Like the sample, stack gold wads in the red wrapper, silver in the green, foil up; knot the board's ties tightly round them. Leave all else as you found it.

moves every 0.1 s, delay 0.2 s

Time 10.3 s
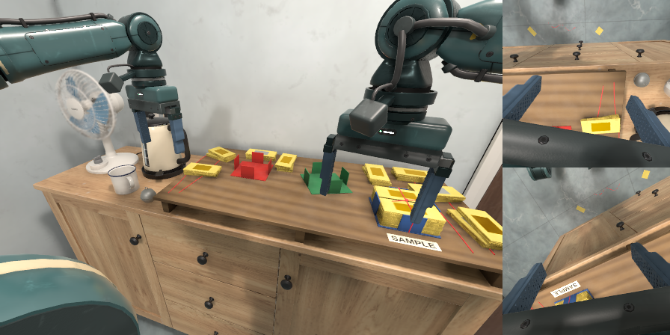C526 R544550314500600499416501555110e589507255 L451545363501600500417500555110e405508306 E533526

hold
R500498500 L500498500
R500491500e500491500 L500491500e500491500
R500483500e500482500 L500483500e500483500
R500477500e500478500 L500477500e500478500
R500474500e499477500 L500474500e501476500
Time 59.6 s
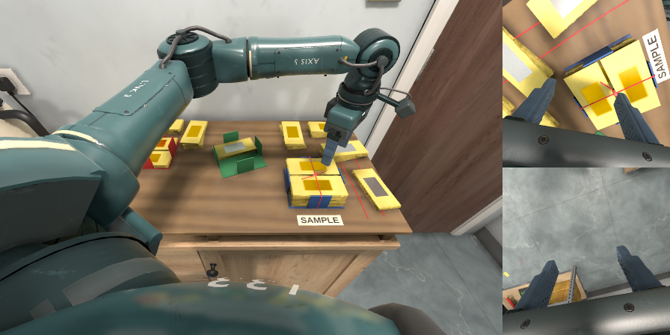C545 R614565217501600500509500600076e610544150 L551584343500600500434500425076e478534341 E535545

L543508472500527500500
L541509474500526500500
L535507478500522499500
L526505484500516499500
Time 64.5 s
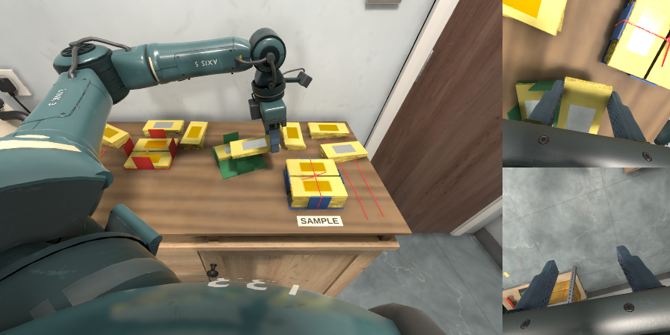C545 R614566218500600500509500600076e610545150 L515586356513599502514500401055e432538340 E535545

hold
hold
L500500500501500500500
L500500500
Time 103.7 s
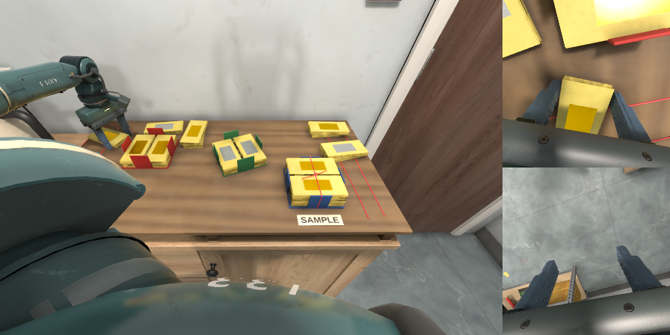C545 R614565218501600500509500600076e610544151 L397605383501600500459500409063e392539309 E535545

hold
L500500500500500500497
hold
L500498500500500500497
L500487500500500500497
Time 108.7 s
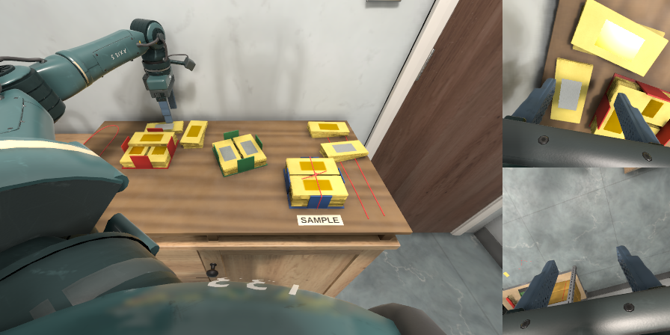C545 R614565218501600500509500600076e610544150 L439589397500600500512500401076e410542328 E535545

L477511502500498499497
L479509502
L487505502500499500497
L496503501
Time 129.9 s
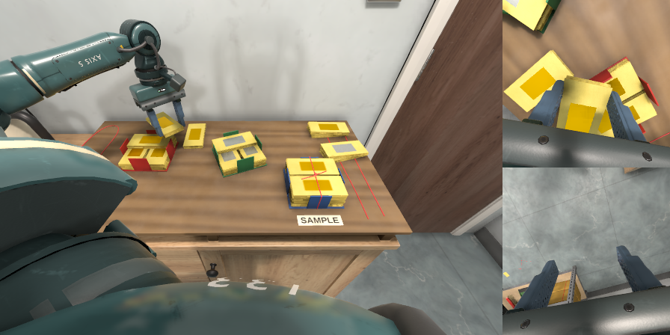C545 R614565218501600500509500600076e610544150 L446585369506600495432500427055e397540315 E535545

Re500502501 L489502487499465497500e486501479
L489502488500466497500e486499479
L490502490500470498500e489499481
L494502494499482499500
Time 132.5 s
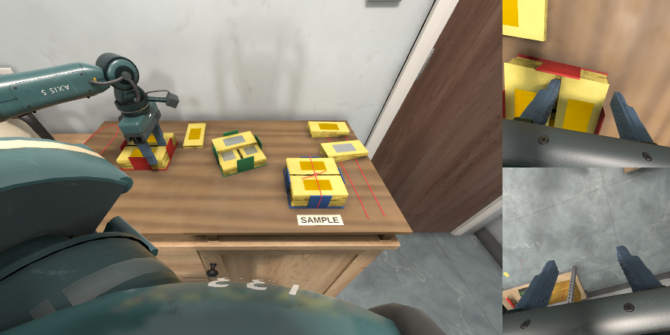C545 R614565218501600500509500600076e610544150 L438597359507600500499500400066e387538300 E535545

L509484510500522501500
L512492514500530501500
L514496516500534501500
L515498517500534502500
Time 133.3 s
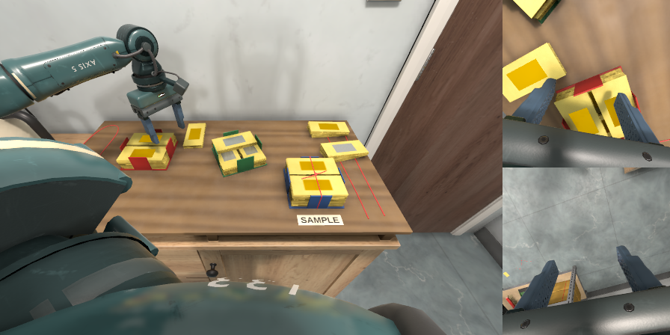C545 R614565218501600500509500600076e610543150 L446587368503600497436500423076e395540314 E535545

L515505517501535500500
L514505516502533501500e514501515
L513504514502530500500e512500513
L508503509501518500500e507500507
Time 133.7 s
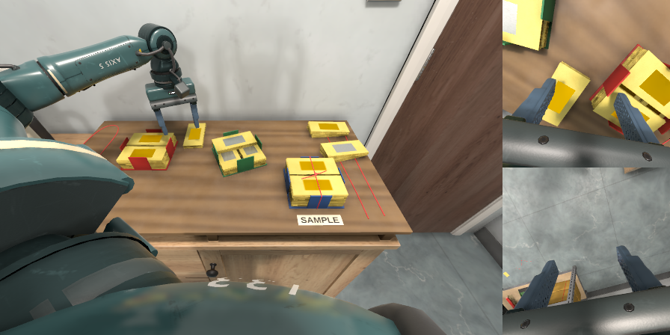C545 R614565218501600500509500600076e610543150 L452588374501600498408500460076e402541321 E535545

Le501499503
hold
hold
L500509500500500500497
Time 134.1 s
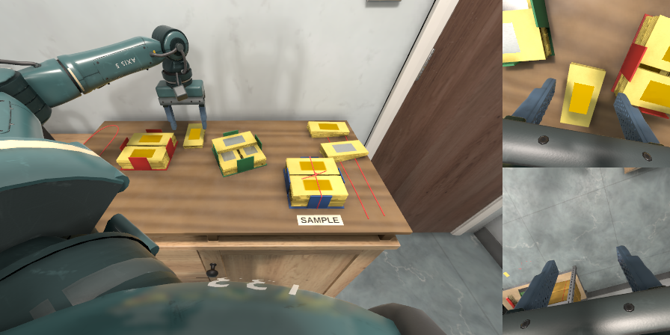C545 R614565217501600500509500600076e610544150 L457590379500600500400500494076e406541325 E535545

L500519500
L499526499500499500497
L499527499
L500523500500500499497
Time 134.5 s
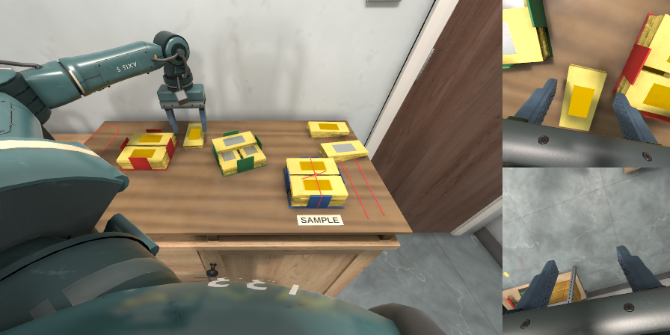C545 R614565218501600500509500600076e610544150 L457594379500600500400500494073e406542325 E535545

L500518500
L500510500500500500500
L500504500
hold
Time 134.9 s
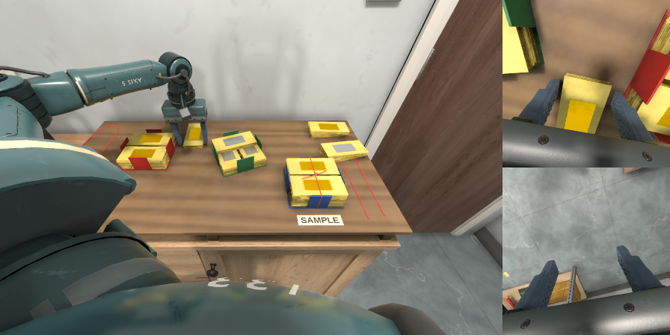C545 R614565218501600500509500600076e610544150 L456604379501600500400501493068e405543324 E535545

L500500500
L500500500500500500497
hold
L500500500500500500497
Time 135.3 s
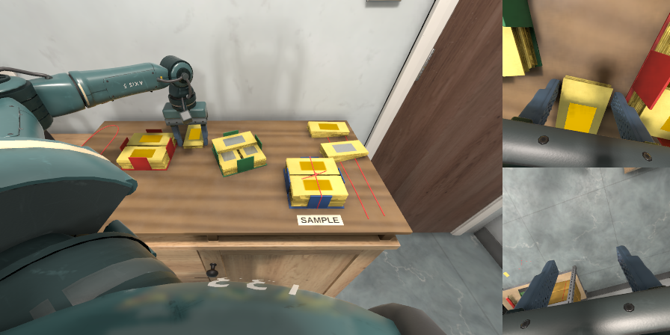C545 R614565218501600500509500600076e610544150 L456605379500600499400500493067e406544324 E535545

hold
L500500500500500500497
hold
L500500500500500500497
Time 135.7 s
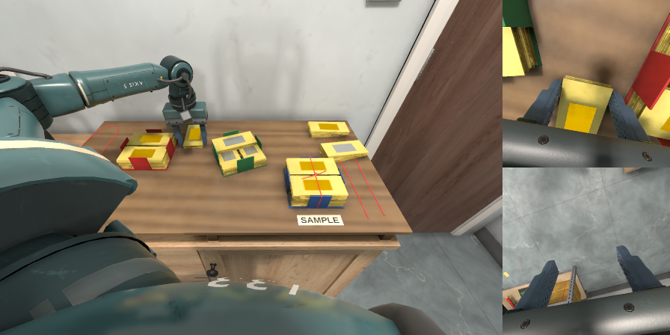C545 R614565218501600500509500600076e610544150 L456605379500600499400500493062e406544324 E535545

hold
L500500500500500500497
hold
L500493500500500500497
L500480500500500500497
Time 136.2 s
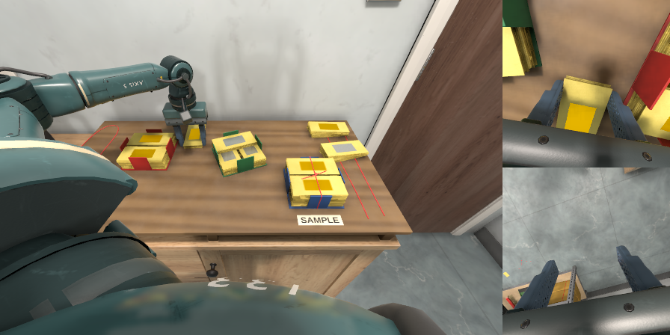C545 R614565218501600500509500600076e610544150 L456605379500600499400500493056e406544324 E535545

L499466499500500500497
L495457496499500500497
L484460489498500500500
L469474480497502500497
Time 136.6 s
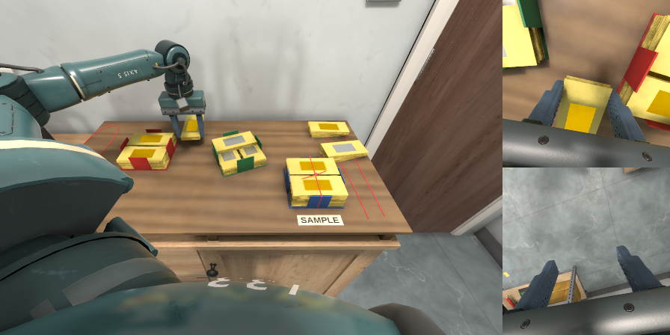C545 R614565218501600500509500600076e610544150 L456594379500600499400500493055e405542324 E535545

L459488473495503500500
L456495470495502500500
L456499469495502500500
L455503469495503500500e476499465
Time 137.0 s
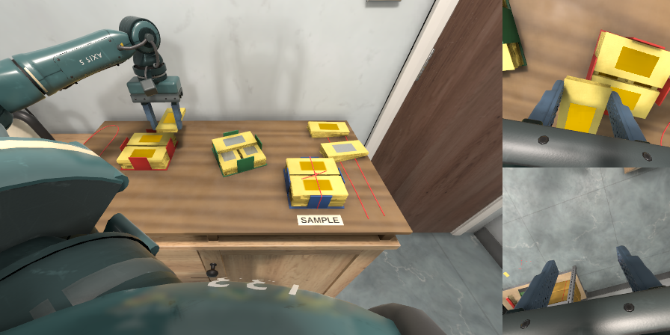C545 R614565218501600500509500600076e610544150 L444584371500600495400500496055e397540316 E535545

L460505473495503500500
L468506479496502500500
L479505486
L491503494499500500500
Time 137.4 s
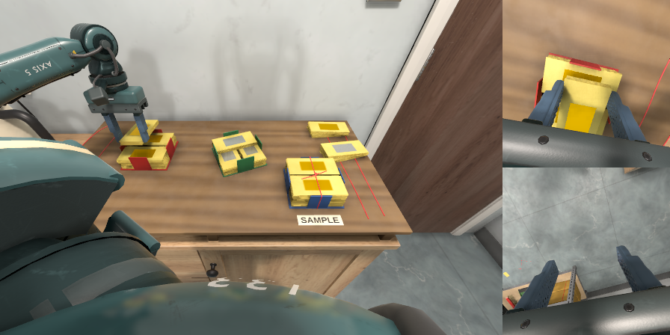C545 R615565218501600500509500600076e610544150 L424585357500599488400500500055e387539300 E535545

hold
hold
hold
L499505503
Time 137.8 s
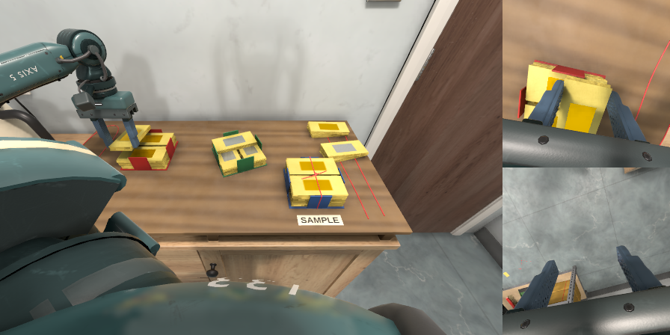C545 R614565218501600500509500600076e610544150 L420587355500599486400500500055e385539296 E535545

L499510506
L499511505
L499510503501500500500
L498509501503500500500
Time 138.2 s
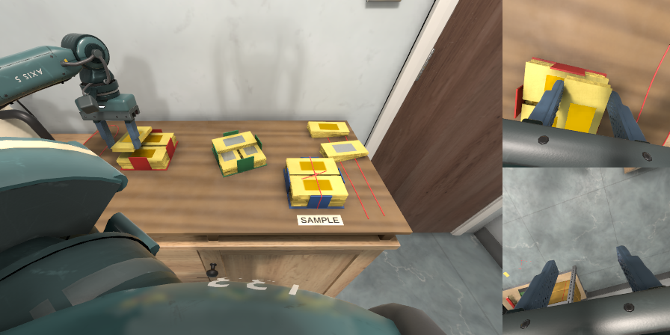C545 R614565217501600500509500600076e610544150 L420589356500599486400500500055e385539297 E535545

L498508501505500500500
L498509501508501500500
L499509501510500500500
L500506500507500500500
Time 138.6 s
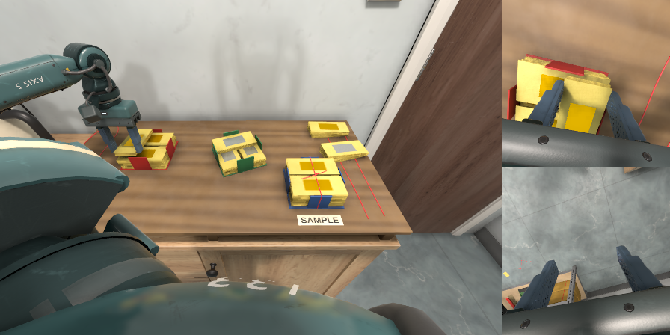C545 R614565218501600500509500600076e610544150 L419593357500600490400500500055e385538295 E535545

L500503499503500500511
hold
hold
hold
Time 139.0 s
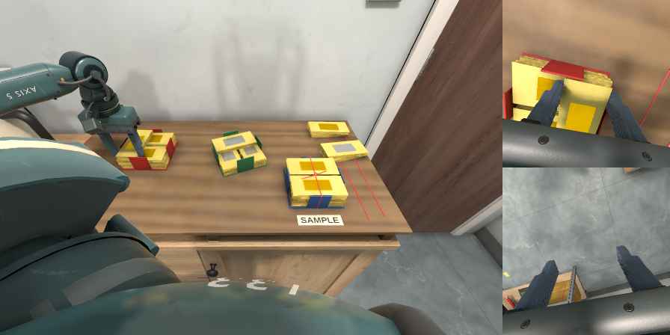C545 R614565218501600500509500600076e610544150 L419596357500600500400500500061e383538291 E535545

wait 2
R494501513500502500500 L500488500
R487501527500504500500 L502476499500499500510
R481502539500505500500 L511469492500496500500e500503500
R477503546500507500500 L521466484500492500500e500505500
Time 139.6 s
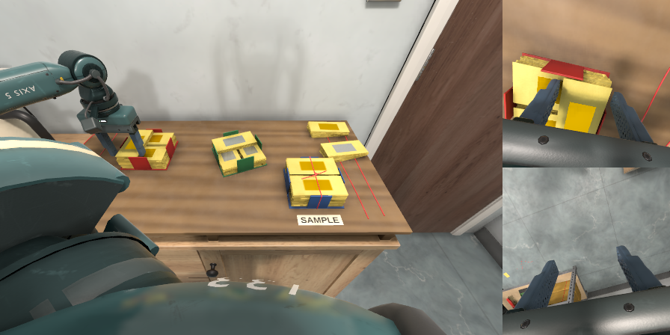C545 R614565220501600500510500599076e611543152 L419594357500600500400500500066e383538291 E535545

R475503550500507501500 L528466478500489500500
R475502551500507501500 L531469476499488500500
R475503551501508501500 L533473474499487500500
R475503550501508500500e510480556 L534475473500487500500e503495511
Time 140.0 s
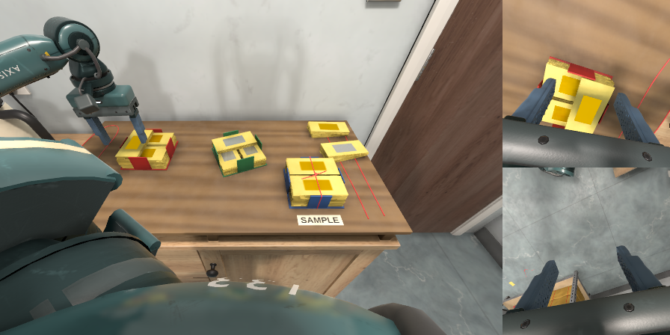C545 R604566238501600500519500598076e622534169 L426580351500600501401500490076e383539291 E535545

R475502550500507500500 L535477472500487500500
R475502551501507500500 L535481472499486499500
R476503551501508501500 L530485477499488499500
R477502549501508501500 L523489483499491500500
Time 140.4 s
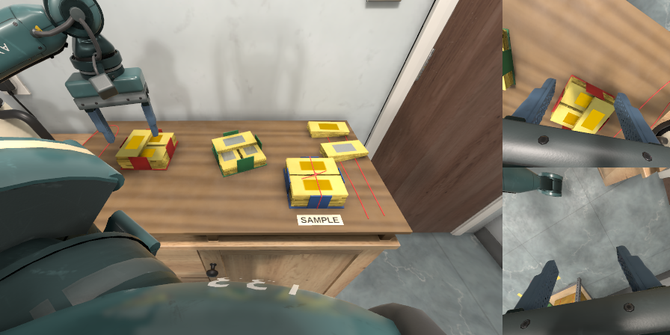C545 R593567260501600499530501595076e627526195 L441568339499600501404500470076e385538295 E535545

R480502542501506500500 L513495491
R484502533501504500500e490493534 L504499497
R491500518501503500500 L501500499
R498499506 L501500500500500499500
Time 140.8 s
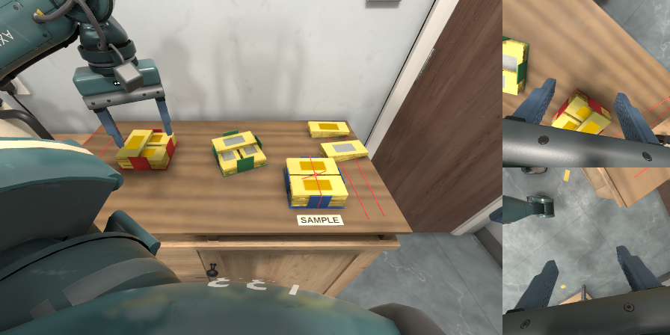C545 R583568281500600499540501592076e624522218 L451563331499600500409499458076e388538302 E535545

hold
hold
L499500500
B500500504
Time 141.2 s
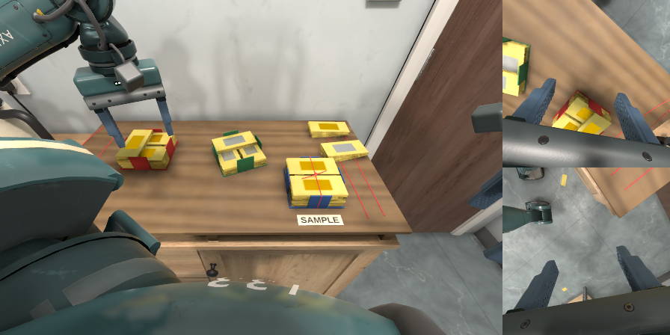C545 R581569286500600500543500590076e622521223 L451563331500600500409500458076e388538302 E535545

B500500511
B500501518
L500500500 B500501526
B500501533
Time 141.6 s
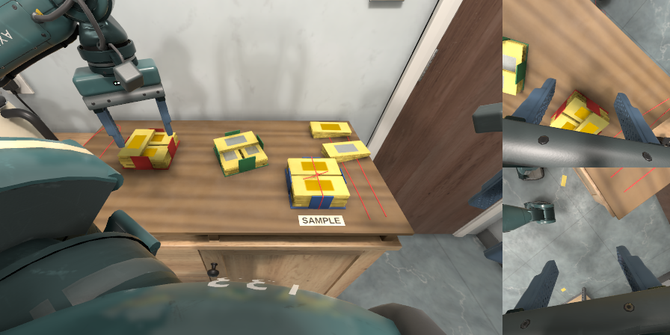C545 R581568286500600500543500590076e622521223 L451563331500600500409500458076e388538302 E535545

B500501540
B500502547
B500502553
B500502559
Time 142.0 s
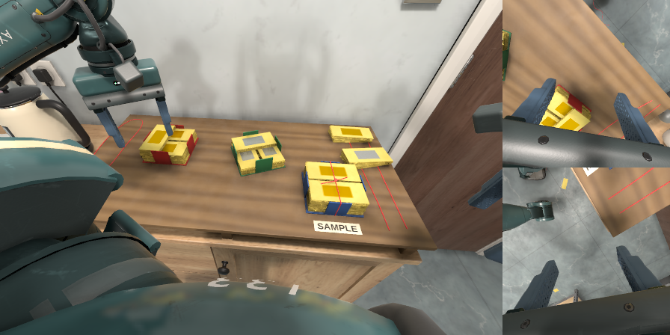C545 R581569285500600500543500590076e622521223 L451563331500600500409500458076e388538302 E535545

B500502564
B500502568
B500502573
B500502577
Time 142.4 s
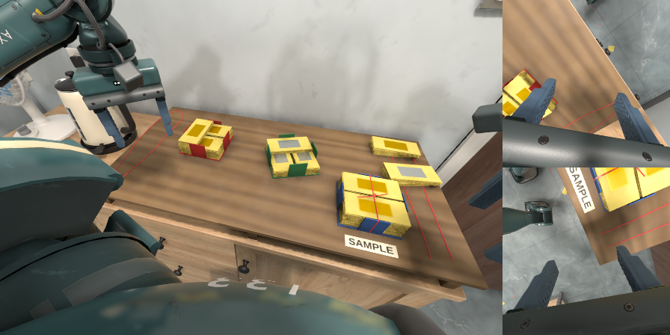C545 R581568285500600500543500590076e622521226 L451563331500600500409500458076e386538299 E535545

B500502578
B500503581
B500503581
B500502583
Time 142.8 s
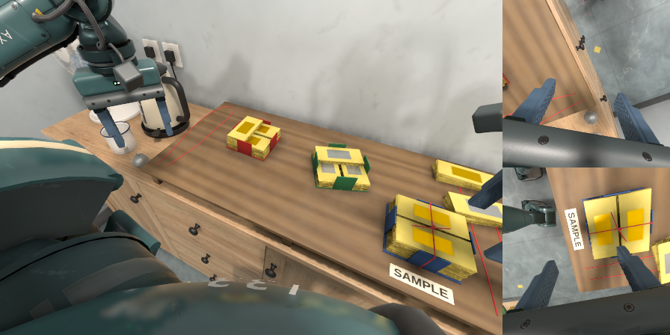C545 R581568285500600500543500590076e622521223 L451563331500600500409500458076e388538302 E535545

B500502583
B500503582
B500503580
B500502578
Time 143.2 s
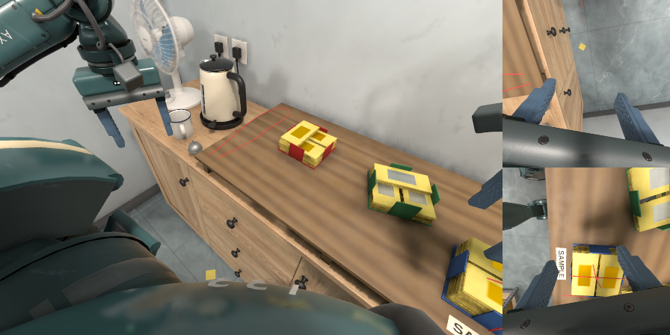C545 R581568285500600500543500590076e622521227 L451563331500600500409500458076e385538298 E535545

B500502575
B500502572
B500502568
B500502563
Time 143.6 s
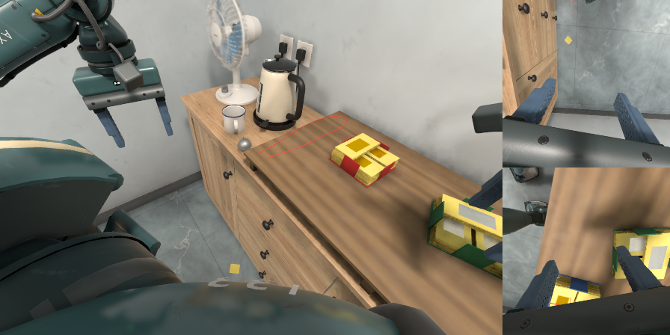C545 R581568285500600500543500590076e622521223 L451563331500600500409500458076e388538302 E535545

B501502558
B501502552
B500501546
B500501539
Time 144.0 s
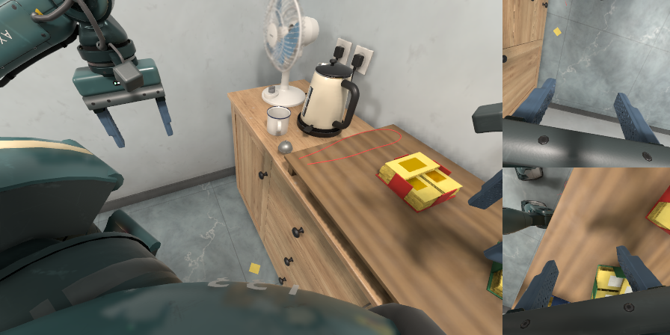C545 R581568285500600500543500590076e622521223 L451563331500600500409500458076e388538302 E535545

R500500499 B500501532
B500501525
B500501517
B500500510
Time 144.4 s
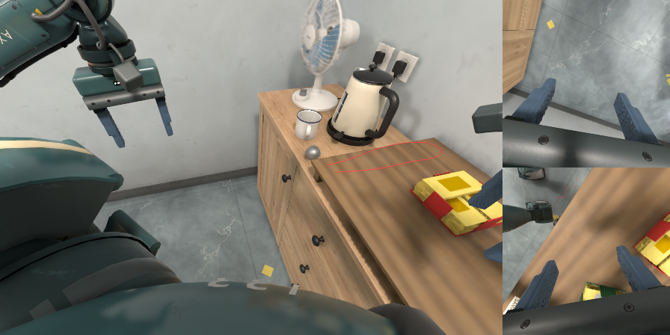C545 R581568285500600500543500590076e622521223 L451563331500600500409500458076e388538302 E535545

hold
hold
hold
hold
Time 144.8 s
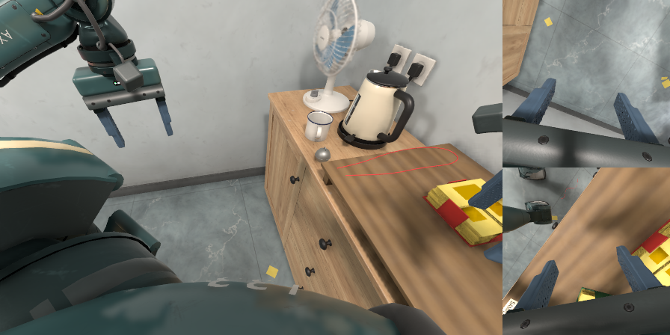C545 R581569285500600500543500590076e622521223 L451563331500600500409500458076e388538302 E535545

hold
E489500
E467500
E436500
E404500
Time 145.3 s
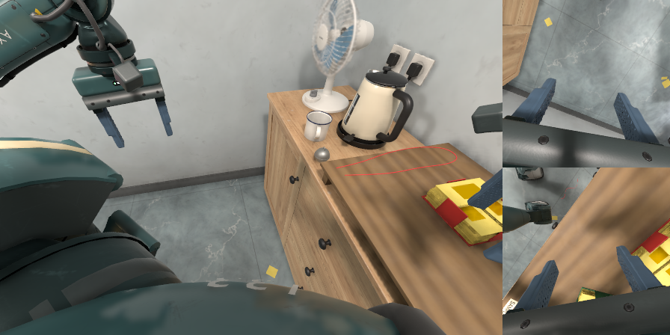C545 R580569286500600500542500591076e623521224 L450563330500600500410500457076e387538301 E534545

E377500
E357500
E347500
E346500
